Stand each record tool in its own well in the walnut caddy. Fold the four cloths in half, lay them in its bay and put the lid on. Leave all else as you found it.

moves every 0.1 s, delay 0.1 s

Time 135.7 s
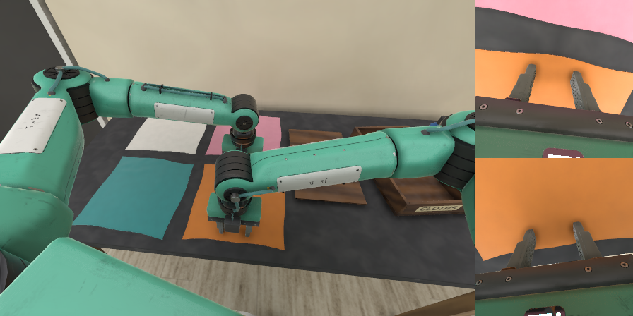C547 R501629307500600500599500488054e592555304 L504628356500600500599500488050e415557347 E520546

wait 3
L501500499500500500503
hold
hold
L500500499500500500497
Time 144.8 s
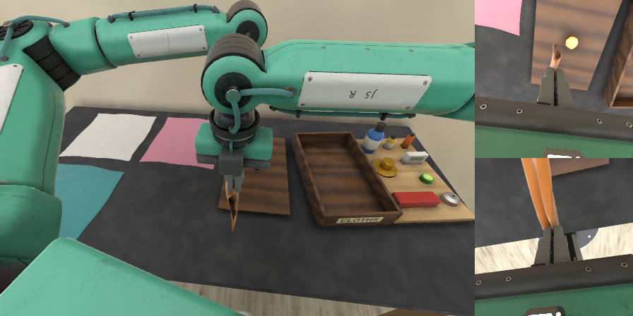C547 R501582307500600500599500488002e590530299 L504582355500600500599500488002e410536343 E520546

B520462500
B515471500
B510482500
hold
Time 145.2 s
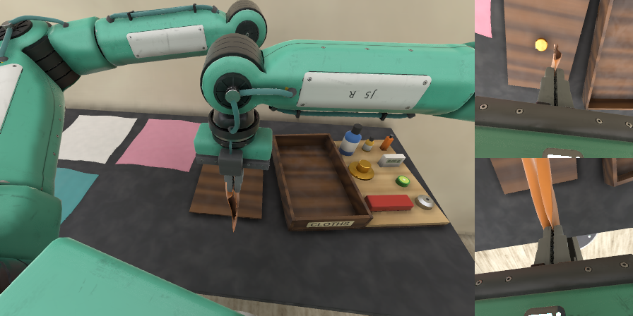C547 R501582307500600500599500488002e591530300 L504582355500600500599500488002e411536344 E520546

hold
hold
hold
hold
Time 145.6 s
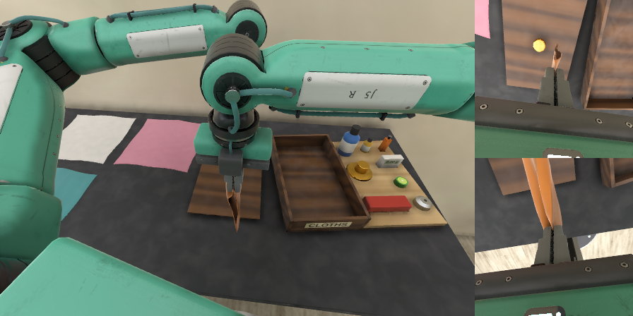C547 R501582307500600500599500488002e594530300 L504582355500600500599500488002e414536344 E520546

hold
hold
hold
hold
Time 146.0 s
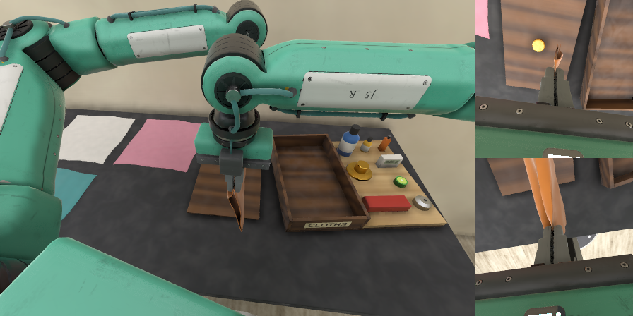C547 R501582307500600500599500488002e593530300 L504582355500600500599500488002e414536344 E520546

hold
hold
hold
hold
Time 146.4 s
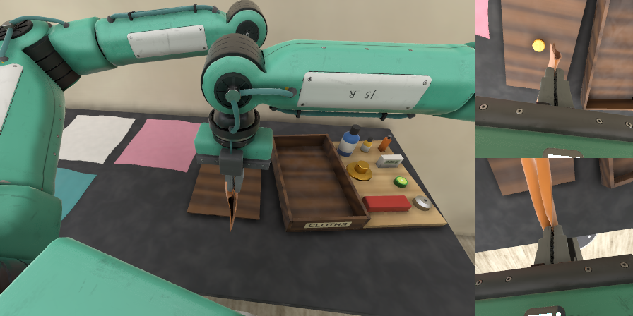C547 R501582307500600500599500488002e593530300 L504582355500600500599500488002e414536344 E520546

hold
R503499500 L503499499
R506499500500499500500 L505499500
R512499502500498500500 L509499502500499500500
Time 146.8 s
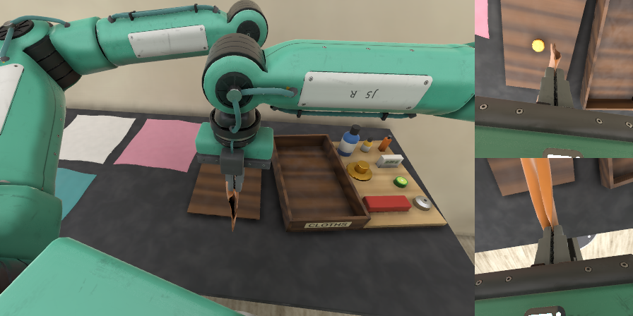C547 R502582308500600500599500488002e594530300 L505582356500600500599500488002e414536344 E520546

R516500503 L513499504500498500500
R522500505501498500500 L518499505500497500500
R527500506501497500500 L522499506500497500500
R532499508500496500500 L526499508501496500500
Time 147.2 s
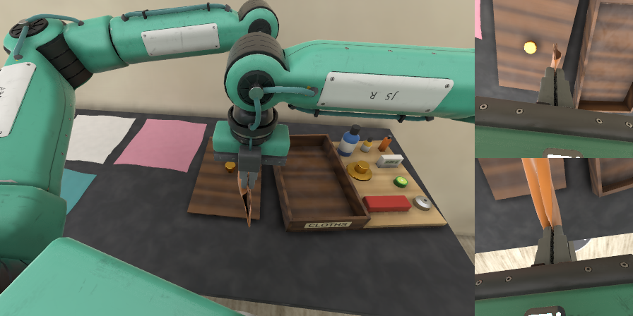C547 R509583309500600500600500491002e599532298 L511582358500600500600500491002e419536345 E520546

R536499509500496500500 L529499509501496500500
R537499510500496500500 L530499509500496500500
R535499509500496500500 L529499509500496500500
R531499508500496500500 L526499508501496500500
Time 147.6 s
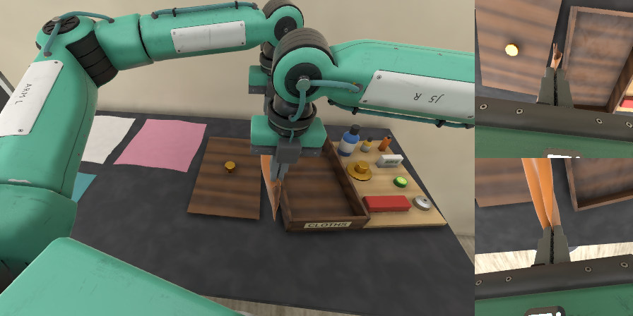C547 R522583313500600500600500496002e612535292 L521582362500600500600500496002e430536348 E520546

R528499507501497500500 L522499507501497500500e524496501
R524499506501497499500 L519499506501497500500
R520499505e514501490 L516499505
R516499504500498500500e510501492 L513500503500498499500
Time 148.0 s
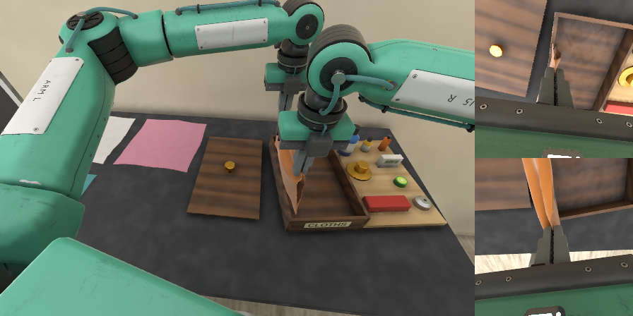C547 R535582317500600500600500501002e621537287 L531582366499600500600501501002e440534349 E520546

R512499504 L510499503
R508499502500499500500 L507499502
R505499501 L504499501500499500500
hold
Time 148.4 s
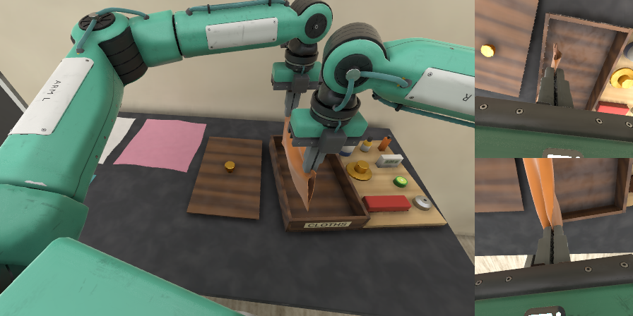C547 R539582318500600500600500503002e624537284 L535582367500600500600500503002e445535349 E520546

hold
hold
hold
hold
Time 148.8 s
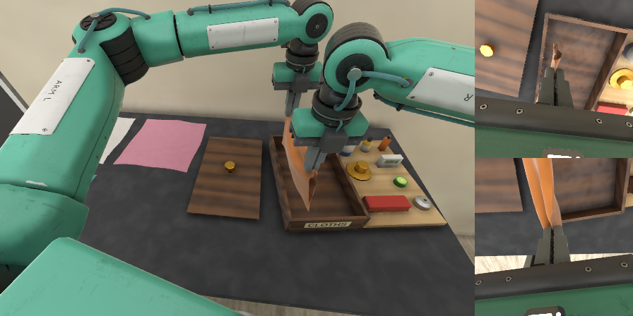C547 R540582319500600500600500503002e625538284 L536582367500600500600500504002e445535349 E520546

hold
R499499499
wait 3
R500501499 L500500499
R499504500 L500503500
R499507501 L499507501
R499510502 L499510502
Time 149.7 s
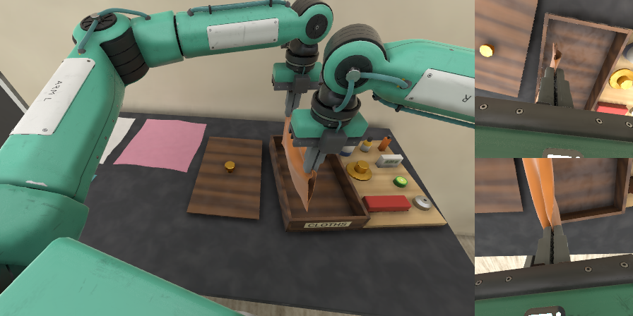C547 R540583319500600500600500503002e625538284 L536583367500600500600500504002e445535349 E520546

R499514503 L498514503
R498517504 L498517504
R498518505 L498518504
R499518504 L500518505
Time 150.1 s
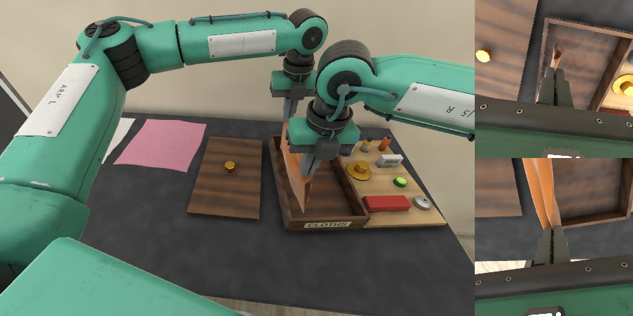C547 R539589320500600500600500503002e624541285 L535589369500600500600500504002e445538349 E520546

R503517503 L504517503
R508515502 L508514502
R514512501 L513512500
R517510500 L517511499
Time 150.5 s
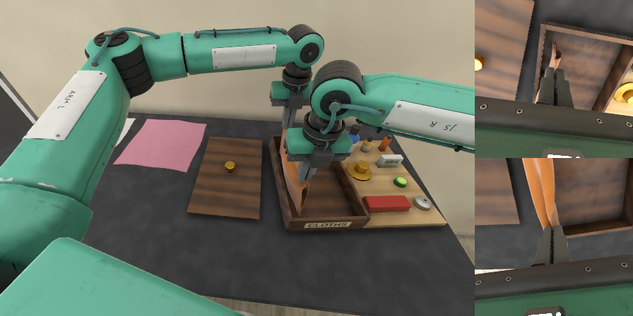C547 R541596322500600500600500503002e625546285 L537596371500600500600500504002e447542350 E520546

R518510500 L518510499e519503499
R517512500 L517511499
R516513500 L515512500
R514513499 L514514500
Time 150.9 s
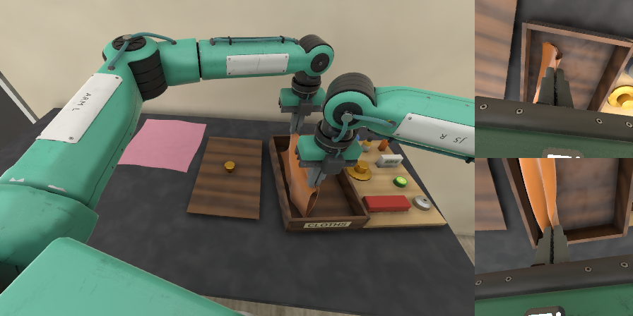C547 R548601323500600500600500503002e630549281 L544601371500600500600500504002e454544350 E520546

R514514500 L514514499
R514514500e508506492 L514514499
R514514500 L514514500501500500500
R514514499 L514514500
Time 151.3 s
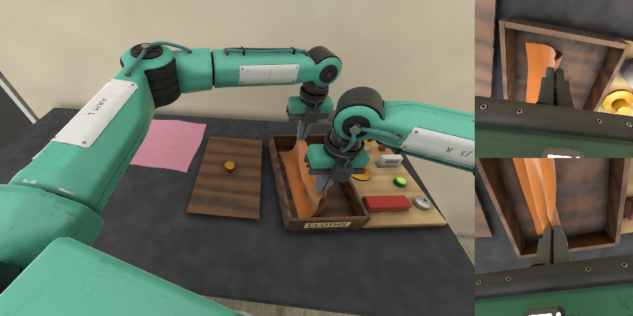C547 R554608323500600500600500503002e634552277 L550608371500600500600500504002e460548349 E520546

R514515499 L514514499
R514514500 L514513499
R514513500 L513514499
R513513500 L513513500
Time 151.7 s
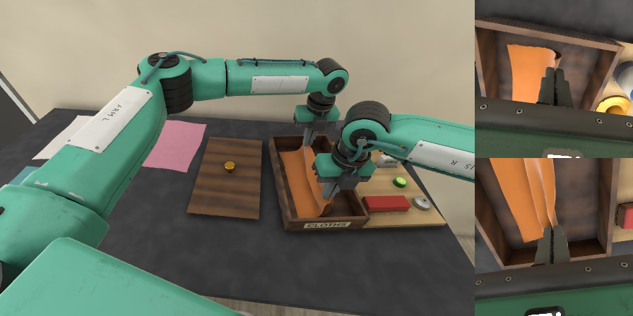C547 R559614323500600500600500503002e638556273 L555613372500600500600500504002e467552349 E520546

R512513500 L512512500
R511511500 L511511500
R509509500 L509510499
R508508500 L508508499
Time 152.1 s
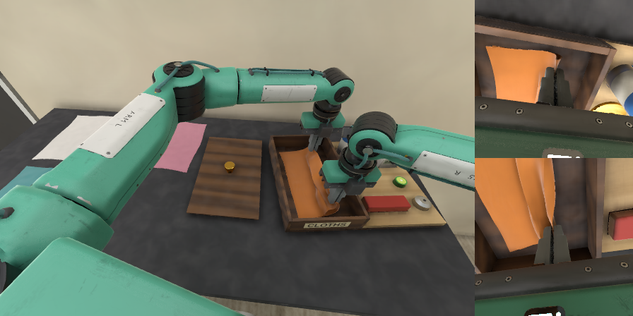C547 R565620323500600500600500503002e641559270 L561620372500600500600500504002e472555347 E520546

R506506500 L506506499
R505505500 L504504499
R503503499 L502503500
R501501499 L501502500
